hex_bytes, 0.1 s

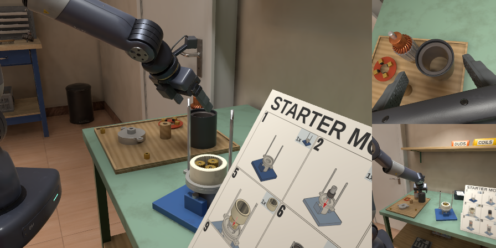R 15 262 853, 46 74 49, 73 0 -69, 90. Camera 394, 0 35 94, 100 1 0

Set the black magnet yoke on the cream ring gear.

80480A82E8008008002E9
